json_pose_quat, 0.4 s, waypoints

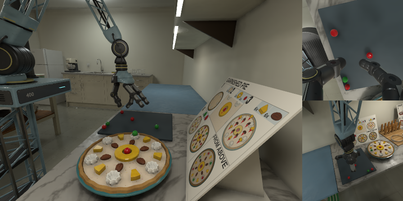R 540 97 97, 4 -2 -100, 94 -35 4, 28, tips 0 -27 176, 30 124 157, 0 25 178, -30 125 157. Camera 714 -603 305, -4 97 -25, 100 5 3
{"arm": {"position": [0.540, 0.097, 0.097], "rotation": [0.018, 0.821, 0.570, 0.009], "gripper": 0.028, "thumb": [0.000, -0.027, 0.176], "index": [0.030, 0.124, 0.157], "middle": [0.000, 0.025, 0.178], "ring": [-0.030, 0.125, 0.157]}}

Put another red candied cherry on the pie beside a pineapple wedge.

{"arm": {"position": [0.513, 0.161, 0.069], "rotation": [0.015, 0.821, 0.571, 0.009], "ring": [-0.030, 0.124, 0.157]}}
